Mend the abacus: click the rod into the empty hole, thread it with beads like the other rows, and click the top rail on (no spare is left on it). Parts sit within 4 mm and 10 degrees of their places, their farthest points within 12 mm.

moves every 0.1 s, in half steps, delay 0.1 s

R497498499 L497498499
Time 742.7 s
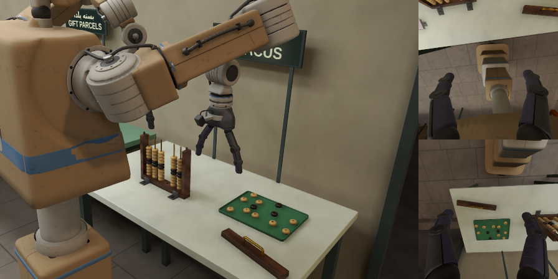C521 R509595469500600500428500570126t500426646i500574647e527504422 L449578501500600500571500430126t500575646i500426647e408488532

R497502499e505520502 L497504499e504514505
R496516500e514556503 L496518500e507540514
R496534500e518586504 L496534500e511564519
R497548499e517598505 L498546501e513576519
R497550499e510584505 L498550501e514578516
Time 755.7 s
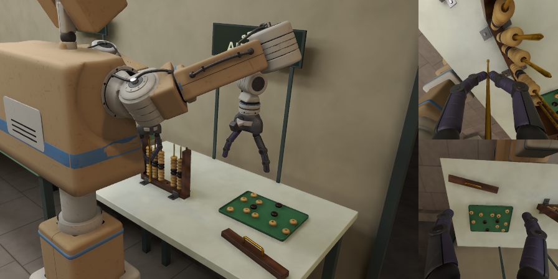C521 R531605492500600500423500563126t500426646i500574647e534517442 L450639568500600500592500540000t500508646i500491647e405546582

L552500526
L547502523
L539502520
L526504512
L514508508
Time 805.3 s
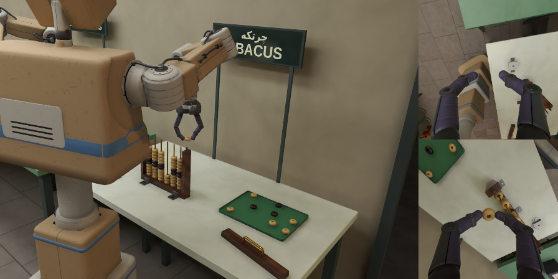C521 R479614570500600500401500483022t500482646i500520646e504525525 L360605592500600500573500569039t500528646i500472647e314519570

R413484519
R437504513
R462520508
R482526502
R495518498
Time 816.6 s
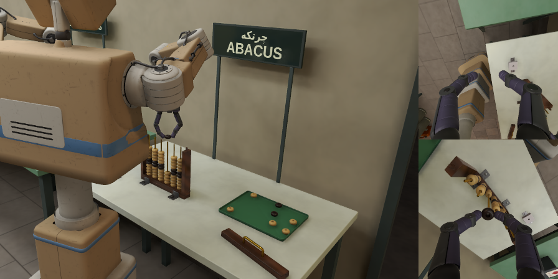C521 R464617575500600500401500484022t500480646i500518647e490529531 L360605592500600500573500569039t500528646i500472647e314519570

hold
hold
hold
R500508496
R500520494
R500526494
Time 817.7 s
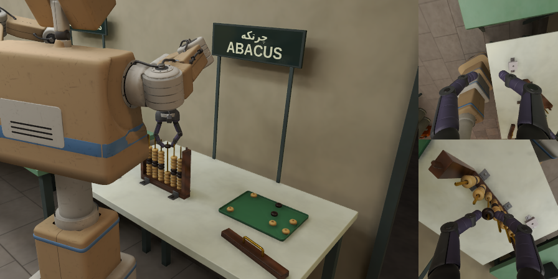C521 R464633574500600500401500483022t500480646i500519647e491539532 L360605592500600500573500569039t500528646i500472647e314519570

R501566497
R501546497
R501524497
R500510496500500500500
hold
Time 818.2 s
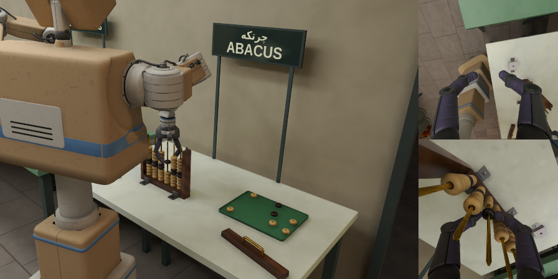C521 R464644574500600500401500483022t500480646i500519647e489547533 L360605592500600500573500569039t500528646i500472647e314519570

hold
hold
R503498497t500502499i500497499
R503500497t500501500i500500501
Rt500498500i500502500
R500496496t500495500i500504500
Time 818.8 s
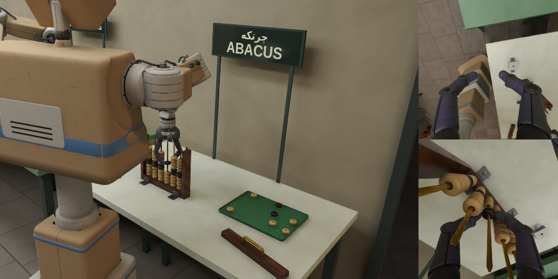C521 R464645574500600500401500483024t500480646i500521648e489548533 L360605592500600500573500569039t500528646i500472647e314519570

R500474496t500490500i500508499
R500448496t500493500
R501418497i500505499
R502398495i500501500e504428492
R504388494e508426488
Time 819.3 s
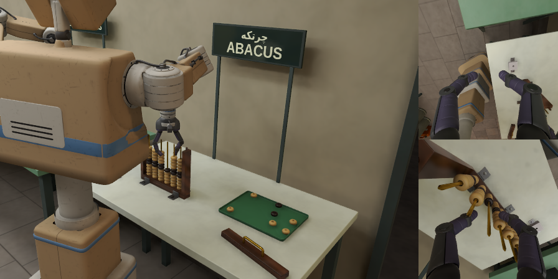C521 R464630575500600501401500483040t500472646i500528647e491537532 L360605592500600500573500569039t500528646i500472647e314519570

R512394491e508436486
R527420486e519448482
R543450478e535464479
R569478468
R588496461
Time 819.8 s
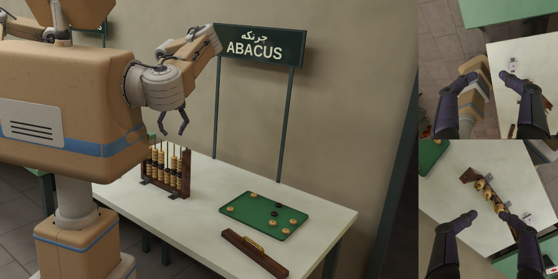C521 R476613570500600501401500483039t500472646i500527647e500525526 L360605592500600500573500569039t500528646i500472647e314519570

R602512454
R605520450
R605526450
R603532451
R602538454
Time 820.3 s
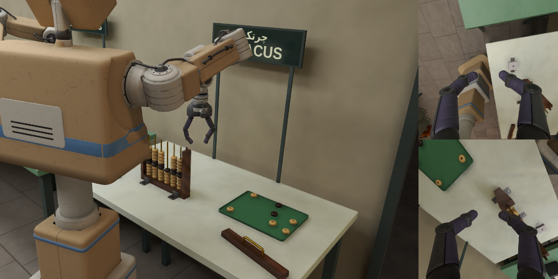C521 R500618559499600500401499483039t500472646i500527647e522527514 L360605592500600500573500569039t500528646i500472647e313519570

R600540454e550520456
R600546454e545520455
R599548455e542526457
R597550456e542546457
R595550456
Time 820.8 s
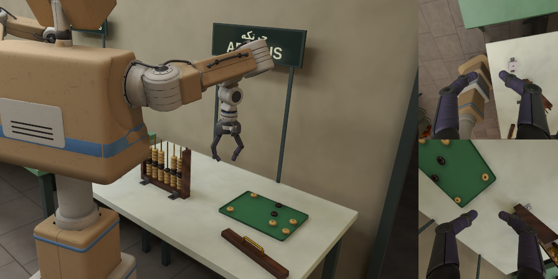C521 R525631548499600500401499483039t500472646i500527647e535535501 L360605592500600500573500569039t500528646i500472647e314519570

R597552456
R597550456e522544466
R593550457
R595552456
R592554460e505546492
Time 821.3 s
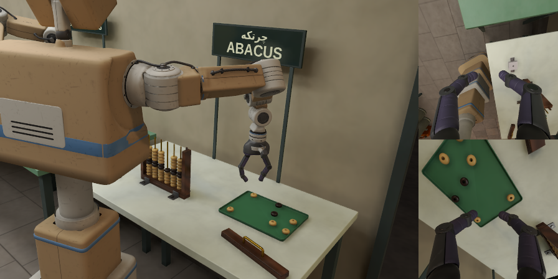C521 R550645537499600500401499483039t500472646i500527647e541545492 L360605592500600500573500569039t500528646i500472647e314519570

R584560462e498554501
R567574467e490570512
R547582476
R523572487
R509552495
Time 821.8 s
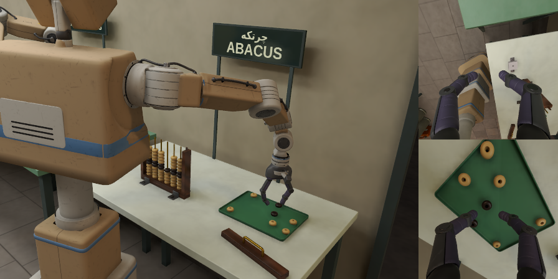C521 R567664530499600500401499483039t500472646i500527647e538561494 L360605592500600500573500569039t500528646i500472647e314519570

R498526501
hold
hold
hold
hold
R497496497
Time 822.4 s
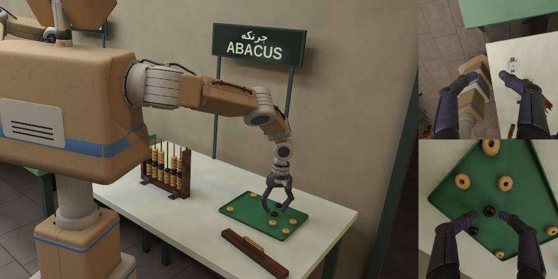C521 R567668530500600500401500483039t500472646i500527647e536564496 L360605592500600500573500569039t500528646i500472647e314519570

R497502497t500506500i500494500
R495512498
R493514498499500498500t500506500i500494500
R496510500t500506500i500494500
R496504500t500506500i500494500
R497500497t500506500i500494500
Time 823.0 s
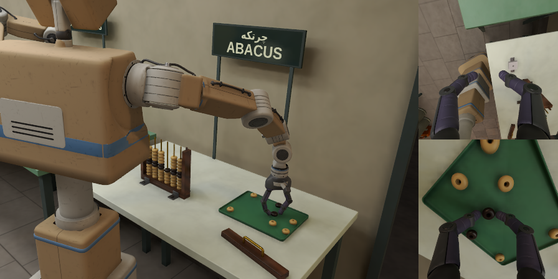C521 R566671531500600500401500483024t500480646i500520647e535567497 L360605592500600500573500569039t500528646i500472647e314519570

Rt500502499i500497499
R499500496t500503498i500494497
R497488497
R496466500t500505499i500492498
R486438503i500494499
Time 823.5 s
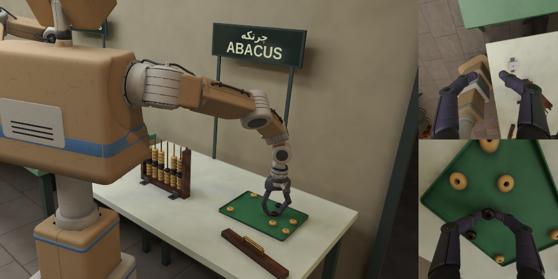C521 R566670531500600500401500483021t500481646i500518646e536565496 L360605592500600500573500569039t500528646i500472647e314519570

R469418509
R447410519
R429416526
R416428531
R411438535
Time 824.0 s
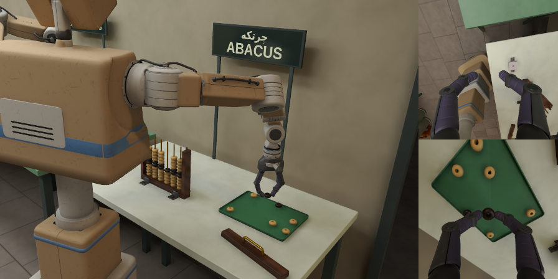C521 R555650536501600501401501483020t500482647i500519647e541551490 L360605592500600500573500569039t500528646i500472647e314519570

R408442538e487466535
R408444538e483470540
R408442538e477472543
R407444537e474470546
R405442537e467462550
